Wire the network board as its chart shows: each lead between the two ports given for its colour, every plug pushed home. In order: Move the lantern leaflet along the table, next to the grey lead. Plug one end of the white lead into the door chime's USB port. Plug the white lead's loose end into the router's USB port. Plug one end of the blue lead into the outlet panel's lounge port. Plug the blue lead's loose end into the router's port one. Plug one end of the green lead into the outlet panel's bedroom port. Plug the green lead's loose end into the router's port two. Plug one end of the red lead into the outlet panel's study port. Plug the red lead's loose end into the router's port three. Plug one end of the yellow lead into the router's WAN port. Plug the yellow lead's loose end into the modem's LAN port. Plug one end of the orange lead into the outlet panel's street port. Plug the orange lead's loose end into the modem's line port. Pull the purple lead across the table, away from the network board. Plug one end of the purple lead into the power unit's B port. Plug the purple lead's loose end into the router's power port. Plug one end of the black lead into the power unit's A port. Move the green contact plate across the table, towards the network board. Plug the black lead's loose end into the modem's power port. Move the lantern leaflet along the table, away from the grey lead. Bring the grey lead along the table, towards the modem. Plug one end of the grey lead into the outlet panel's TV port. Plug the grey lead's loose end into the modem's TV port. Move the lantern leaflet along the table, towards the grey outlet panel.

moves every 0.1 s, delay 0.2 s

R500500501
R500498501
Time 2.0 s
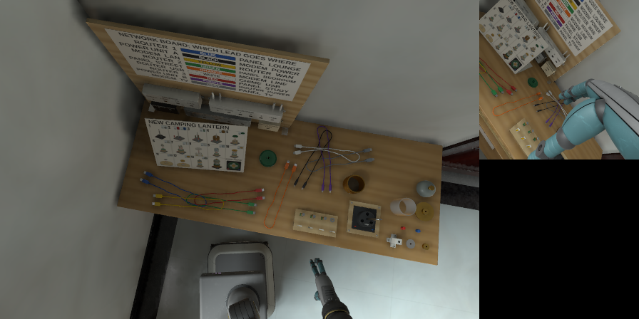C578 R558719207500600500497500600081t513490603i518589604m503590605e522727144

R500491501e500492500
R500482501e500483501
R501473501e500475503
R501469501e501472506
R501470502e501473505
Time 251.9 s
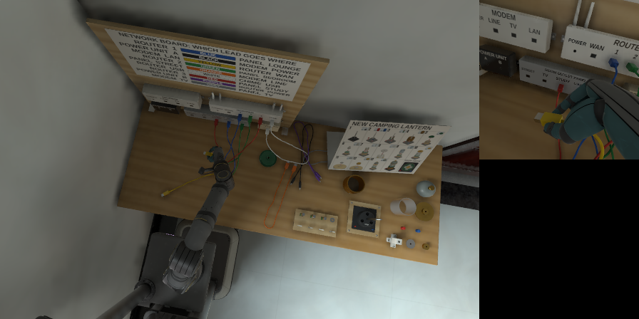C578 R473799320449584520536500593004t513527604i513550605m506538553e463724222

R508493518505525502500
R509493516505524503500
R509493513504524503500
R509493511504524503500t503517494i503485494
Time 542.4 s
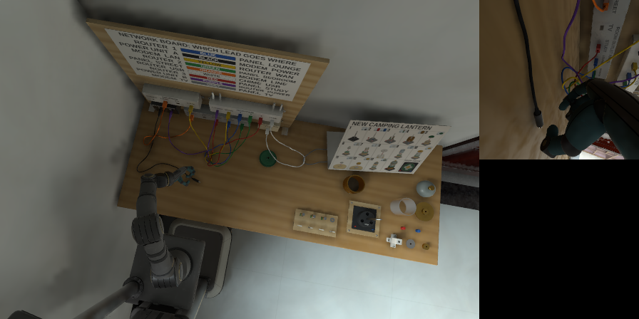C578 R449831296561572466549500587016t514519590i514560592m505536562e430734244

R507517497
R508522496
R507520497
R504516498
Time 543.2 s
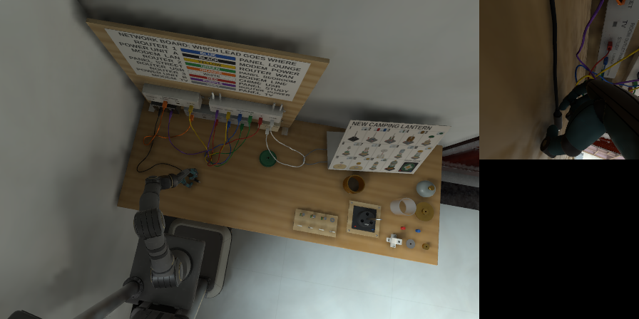C578 R452839295561571466549500587016t514519590i514560591m505536562e430738248

R502499501
R503496501t501500501
R505497502
R505499502
R504503502
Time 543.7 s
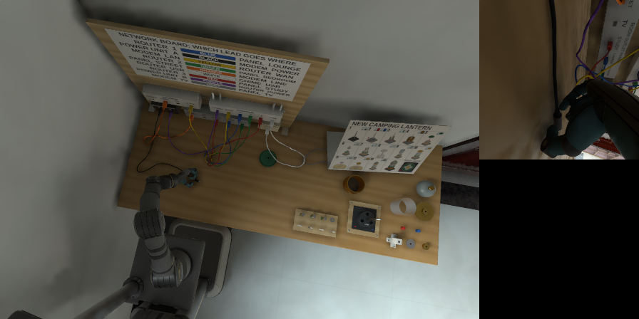C578 R452839295561571466549500587017t514519591i514560592m505536562e430738248

R502504501
hold
R501503500
Rt501500500
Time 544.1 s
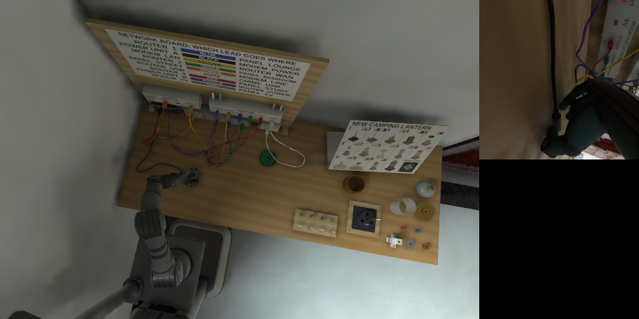C578 R453839296561571466549500587017t513519591i514560592m505536562e430738248

hold
hold
Rt502505500i501495500
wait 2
Rt501503500i500495500
hold
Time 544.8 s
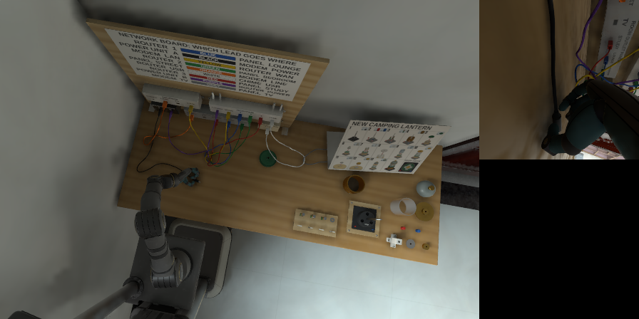C578 R453839296561572466549499587012t514522590i514558591m505536562e430738248

Ri501495500
Rt501502500
Ri501495500
Rt501503500
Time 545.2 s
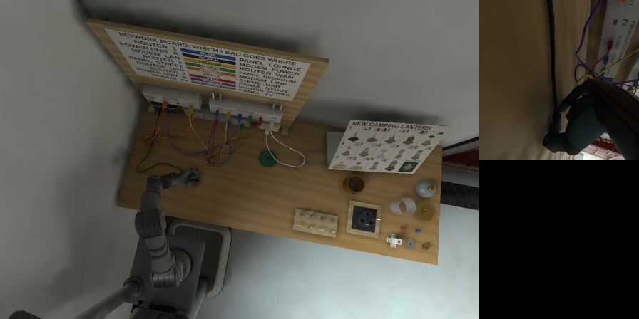C578 R453839296561572466549499587009t514524590i514556591m505536562e430738248

Ri501495500
Rt501503500
Ri501495500
hold
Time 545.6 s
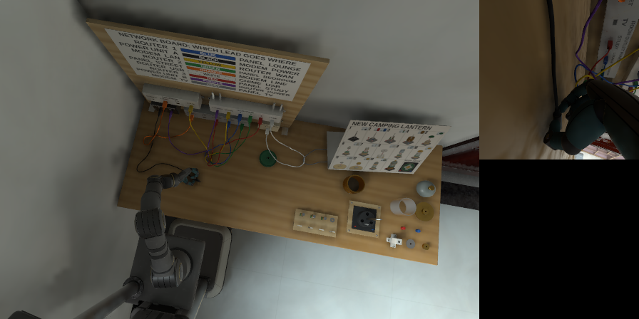C578 R453839296561572466549499587006t514526590i515554591m505536562e430738248

Rt500502500i500495500
hold
Rt500497500i500495500
Ri501495500
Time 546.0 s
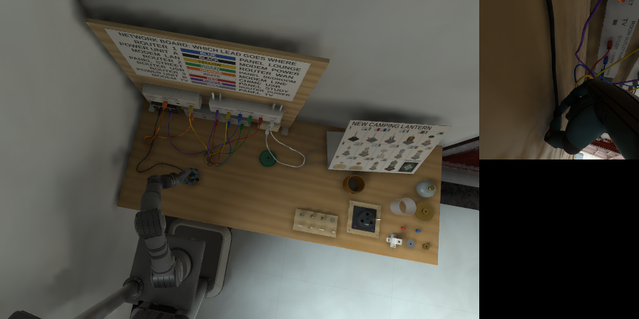C578 R453839296561572466549499587003t514528590i515552592m505536562e430738248

Ri501495500
Ri501495500
Ri501495500
Ri501494500
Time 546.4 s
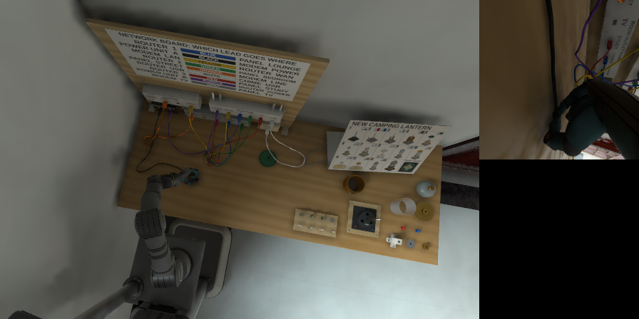C578 R454839296561572466549499587005t514526590i515550592m505536562e430738248

hold
Ri501494500
hold
Rt501502499i501497498
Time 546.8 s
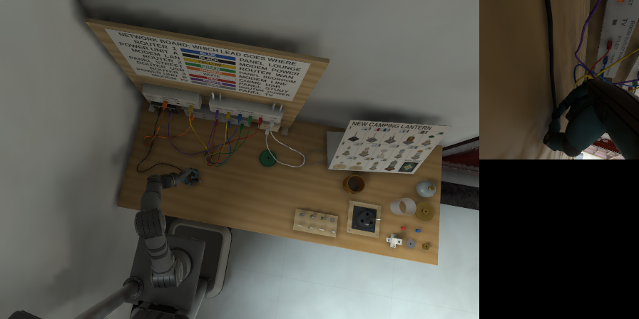C578 R454839296561572466549499587005t514525590i515548592m505536562e430738248

Rt501506498i501494496m500500498
Rt501509497i501491495m500500497
hold
Rt501509497i502491496m500500497
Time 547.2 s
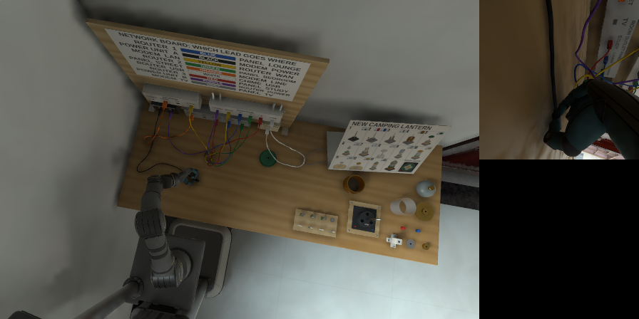C578 R454839296561572466549499587003t515526590i516547591m505536561e431738248

hold
Rm500500497
Ri501490495
R498497499
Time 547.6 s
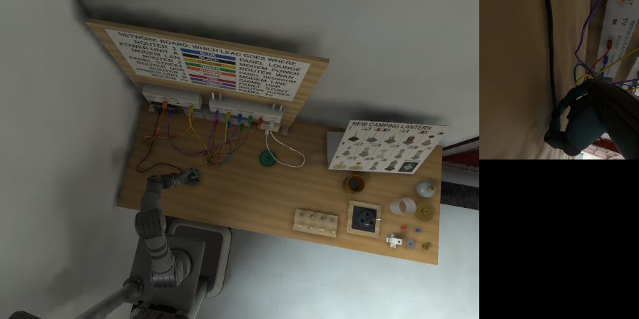C578 R454839296561572466549499587002t515527590i517547592m505536558e431738248

R496486498m500500497
R495470497499496500500
R496453496500491500500t501507497i497493496
R497447496501485500500t501504498i496495497m500501499
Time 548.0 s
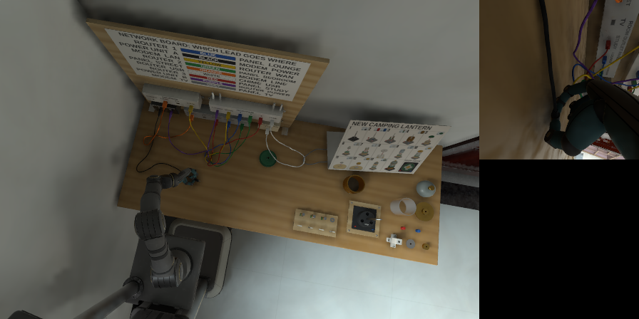C578 R453837296561572466549500587001t514527590i520546592m505536555e431737247

R498452497502481499500t501503499i497496497
R497461499502479499500t502505498i501494497
R495469503502477499500t501506497i501494496m500501499
R492474506502477499500t501504498i501495497
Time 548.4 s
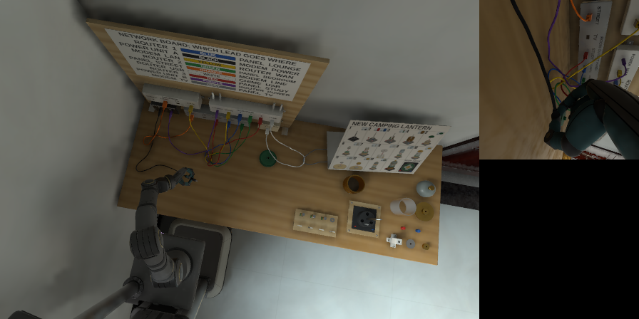C578 R452821295566572478533498594003t514526590i515547592m505537553e432727234

R490478510503477499500t500504498
R487481513503477500500m500500501
R485484515503477500500
R483486517502476501500
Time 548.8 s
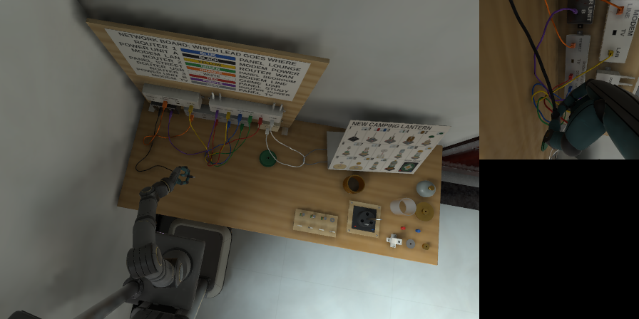C578 R449812298570571498507495600003t515526590i515547592m505538552e433721222

R482488519502476501500
R482488520502476501500
R482489521503476501500t499505498i501494497
R481488521503476501500t499506498i501493496
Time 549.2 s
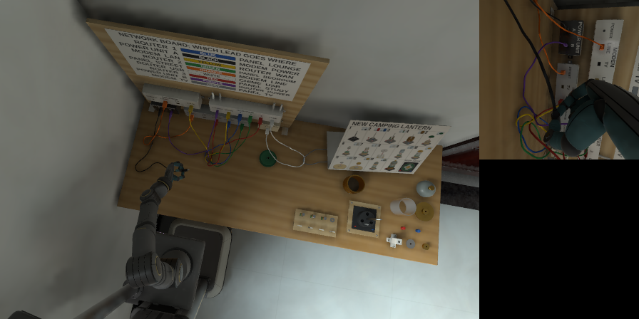C578 R443807304567571519480492598003t515526590i515547592m505538553e433719216

R481489521503476501500t500507497m500500499
R481488521502476502500t500508497i502492495
R481488521502476502500t501509496i502491494
R482488521502477502500i502490494
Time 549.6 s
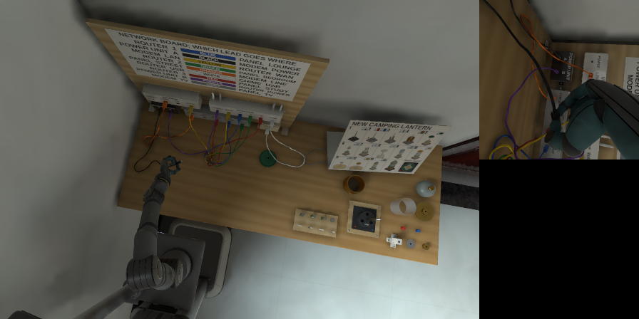C578 R436803312559571539455489588003t514526590i515547592m505538553e434719214

R482489521502477502500t501510496i501489494
R482489521502476502500
R482489522502476502500
R482489522502476502500t501508496i500491494
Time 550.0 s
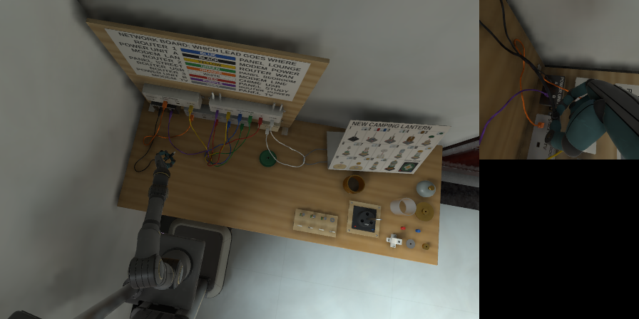C578 R430799319545571554433486573003t513527590i517546592m505538553e435719215

R481489522501476502500t501509496
R481489522501476503500t502510496i500490493
R482488522501475503500
R482489522501475503500
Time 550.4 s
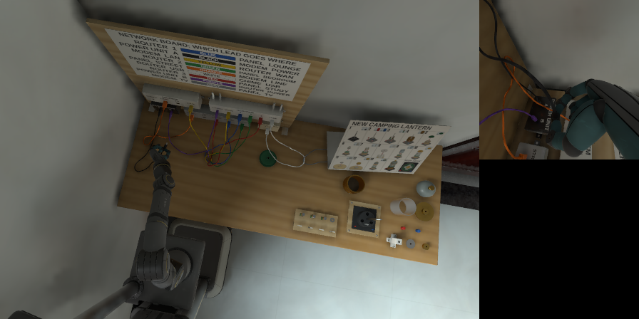C578 R423796327527570565416484552002t512527590i518546593m505538553e439720219

R483489522501475503500
R486491517500480502500
R492495510
hold
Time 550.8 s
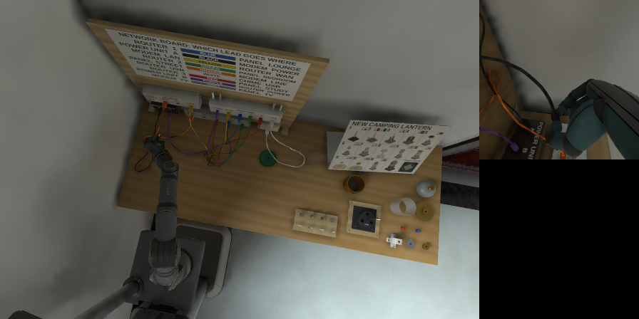C578 R416792335506570571406480527003t512527591i515546593m505538552e446724227

Rt502507497i502492494
Rt501504498i501494496
hold
R501500500500499500500m500500501
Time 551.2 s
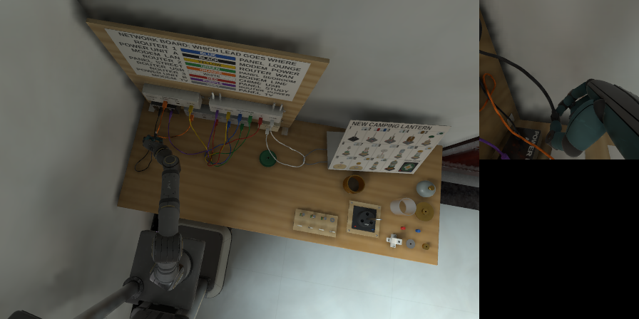C578 R414791336500571571404480521003t513527590i517546592m505538552e448726230

hold
hold
B500501500
B500509500
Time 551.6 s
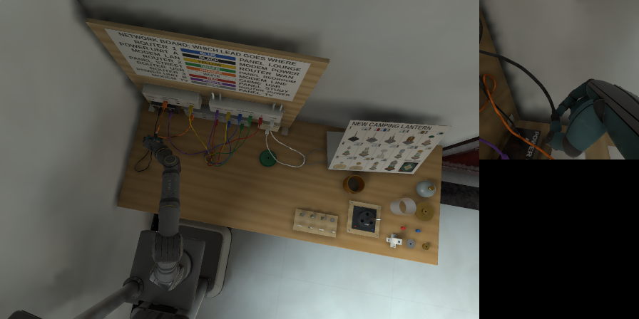C578 R415791336500571571404480520003t513526590i515546592m505538553e448726230

B500522500
B499533500
R497500501 B499532500
B499520500
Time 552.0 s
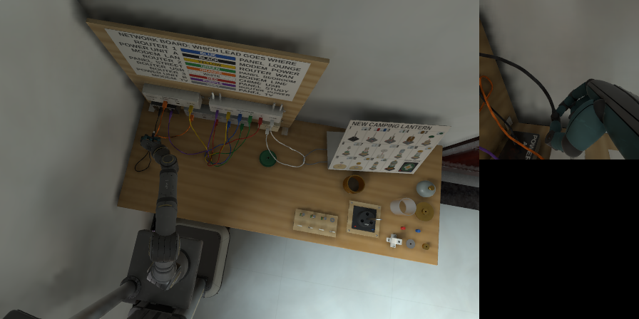C578 R412791337500570571404480520003t513526590i515546592m505538553e445726231

hold
hold
hold
hold
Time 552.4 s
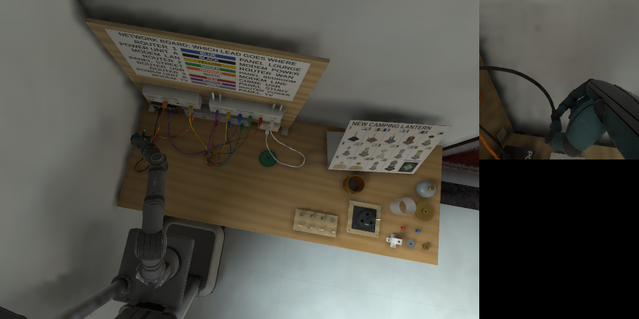C578 R402791338500571571404480520003t513526590i515546592m505538553e436726232

hold
hold
R505499518
R509498536500499500500
R513499551
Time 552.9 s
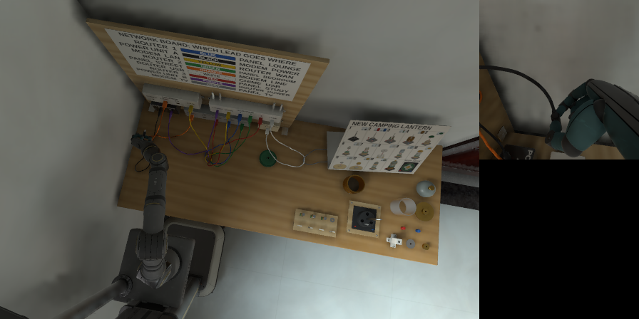C578 R403791338500571571404480520003t513526590i515546592m505538553e436726232

R513499555500499501500t501506498i502493496
R513499555t501507497i502492495
R512498553t501508497
R510499546501500500500t501509496i501491494m500500499
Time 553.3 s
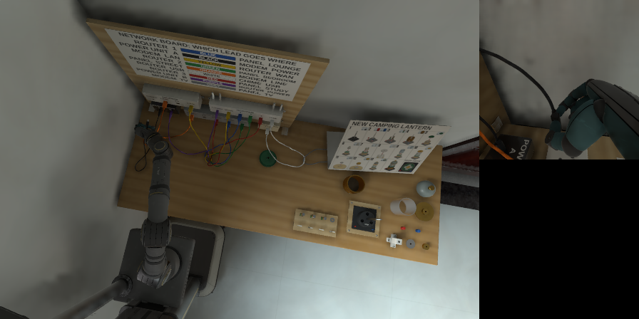C578 R405791350499571571404480519003t513526590i515546592m505538553e437733243

R507499536t501510496
R504499522i501490493
R502499511
hold
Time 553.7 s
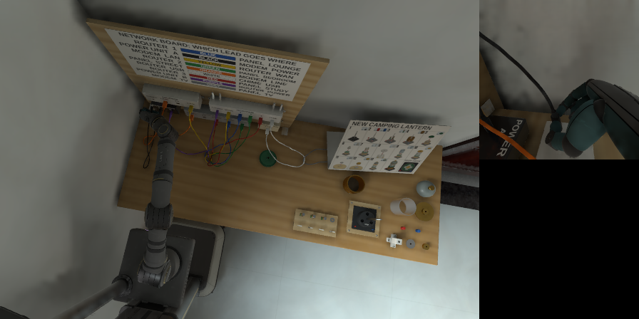C578 R409791368498571571404479518003t512526590i515546592m505538553e435745255

Rt501507497i500492495
Rt501504499i499495497
hold
Ri501494496m500500501
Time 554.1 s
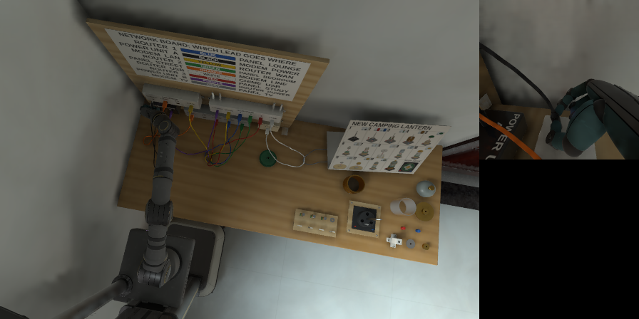C578 R410790371498570571404479518003t512527590i516546592m505538552e434748257

Rt501505498
hold
hold
hold
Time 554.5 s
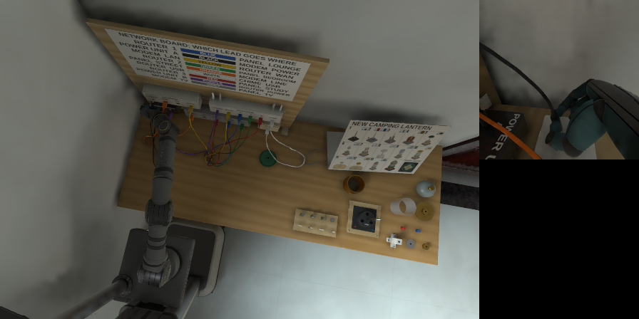C578 R410790371499570571404479519003t513526591i515546592m505538553e435748257

hold
hold
hold
hold
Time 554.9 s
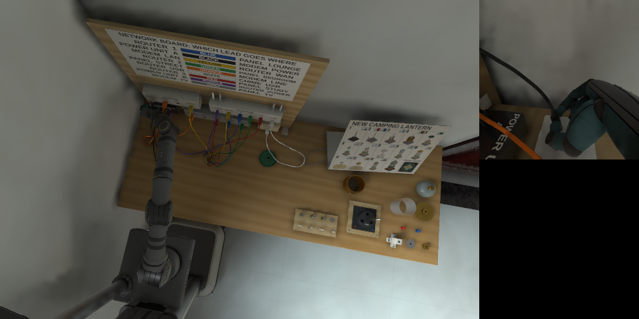C578 R410790371499570571404479519003t513526591i515546592m505538553e435748257

hold
R500501501
R499502502
R497503503
R497502504
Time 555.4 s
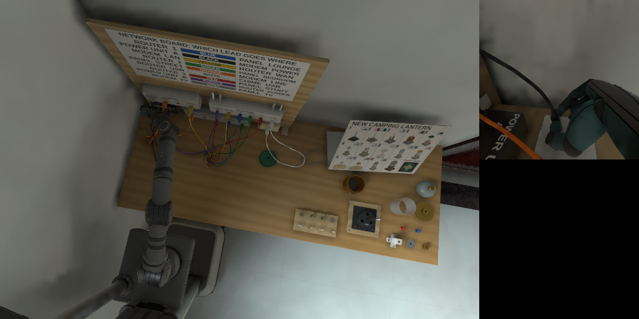C578 R410791371499570571404479519003t513526591i515546592m505538553e435748257

R498501503
hold
hold
hold
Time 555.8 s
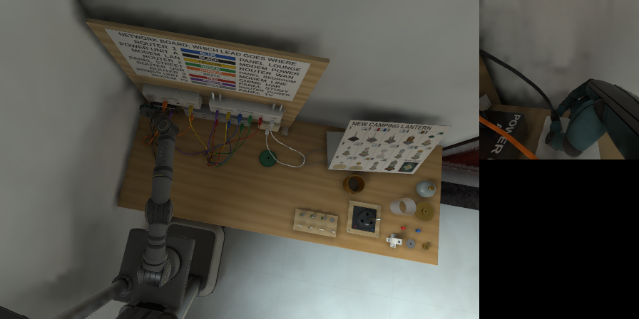C578 R409792372498570571404479519003t513526591i515546592m505538553e434750258

R501499501500498500500
R502499502500497500500
R502500503500497500500
R502500503
R501498503
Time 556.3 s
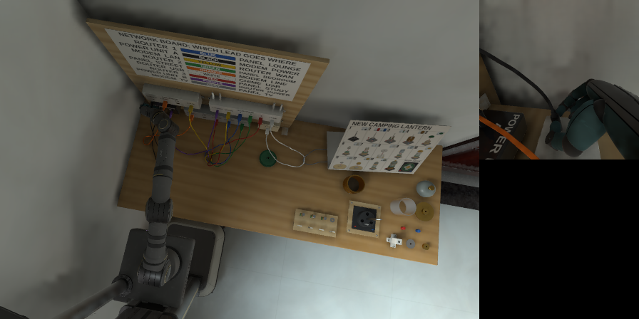C578 R409792372497570571404479517003t513526591i515546592m505538553e434751259

R501497503
R501497502
R501497502
R501497502t500507497
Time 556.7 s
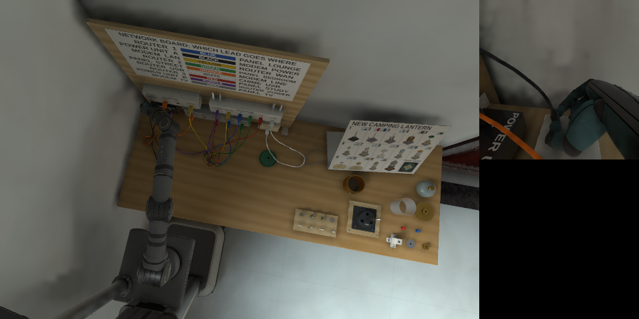C578 R409791373496570571403479516004t513526591i516546592m505538553e433753260

R501496502t500508497i502493496
R501497502t500509496i502492495
Rt500510496
Rt500511495i500492495m500500499
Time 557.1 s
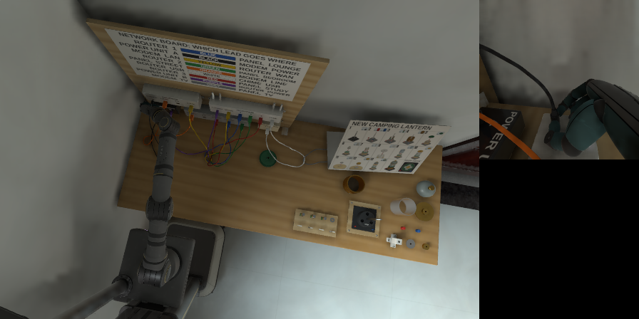C578 R409790374497570571403479516003t514526591i517546592m505538553e433754261

Rt500512495
Rt500511495
Ri498493496
hold
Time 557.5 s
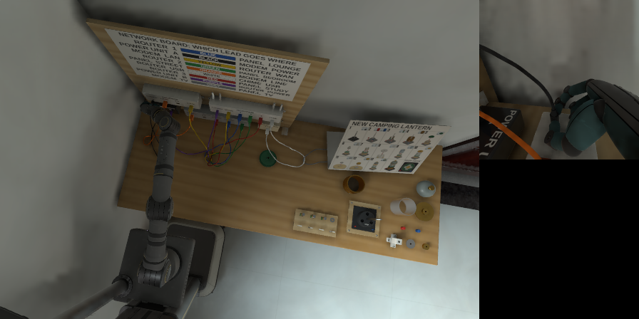C578 R410790374497570571403479516003t513526591i519545591m505538553e433754261

hold
R499500501t501511495i500491495
R498500502
hold
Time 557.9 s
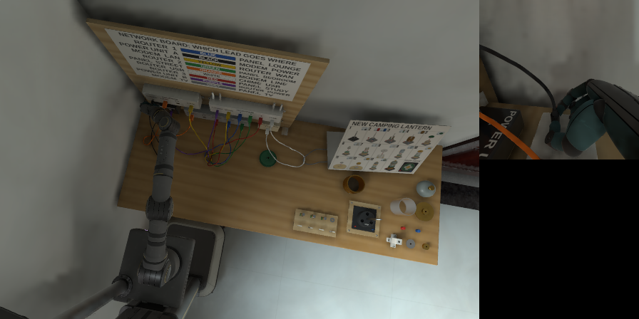C578 R409790374497570571403479516003t513526591i517546592m505538552e433754261

hold
hold
R498500500
R498500499
R497500498
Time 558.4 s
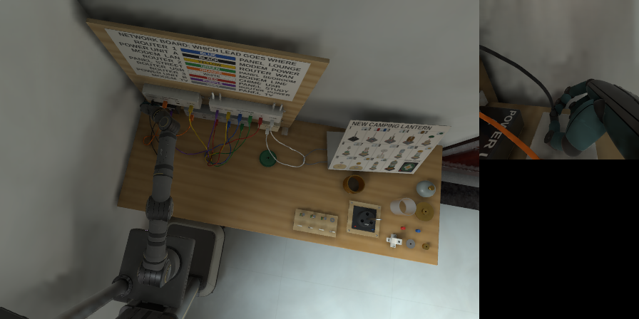C578 R409790374497570571404479516003t514526591i519545592m505538552e433754261

hold
R497499498
hold
hold
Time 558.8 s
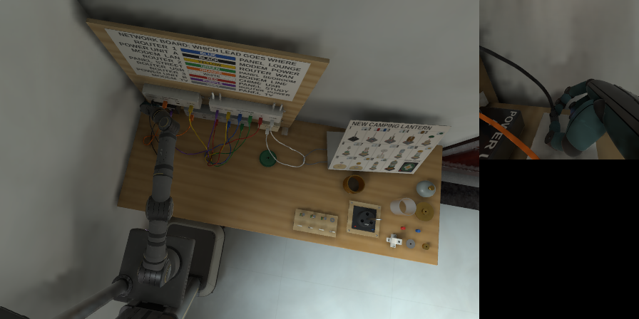C578 R409790374497570571404479516003t513526591i519545592m505538552e433753260

hold
Rt502513493i499491493
Rt502516492i499488492
R498499500i500488491
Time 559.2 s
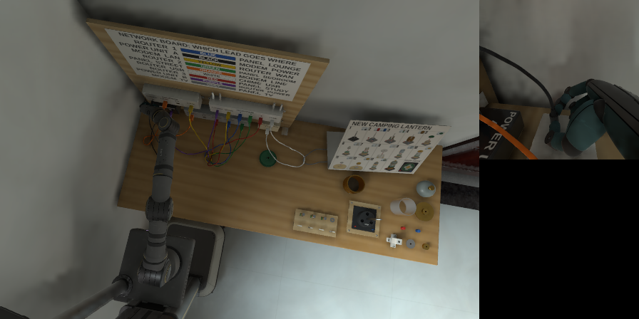C578 R409790373497570571404479516003t513526591i519545592m505538552e433753260

R499499501
Ri502487491
R499499502
R499499503
